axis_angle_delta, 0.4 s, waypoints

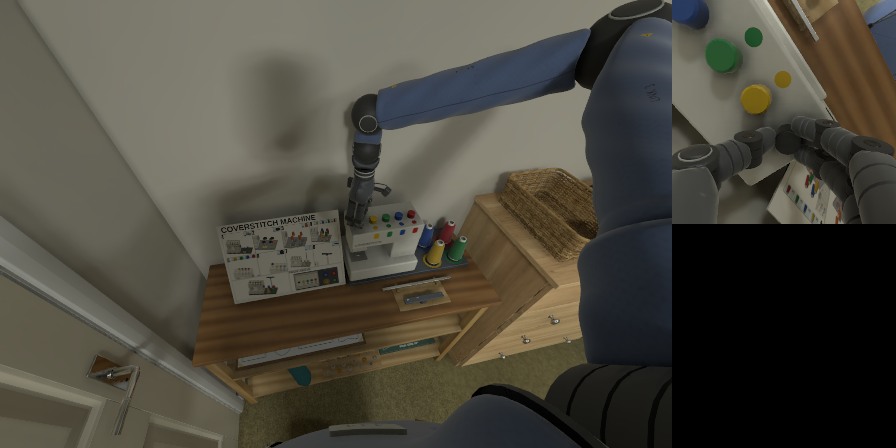R 724 -237 273, 1 1 -100, -76 65 0, 15, tips 0 -19 176, 15 16 177, -15 21 178. Base. Camera 137 -25 877, 68 -15 -71, -22 -98 0

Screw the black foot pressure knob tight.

position: -0.3 -0.1 -0.1; rotation: 0.00 0.01 -1.00 15.8; gripper: 0.0; thumb: 0.0 1.0 -0.4; index: 0.0 -0.4 -0.2; middle: 0.0 -1.1 -0.4
base: 0.0 0.0 0.0
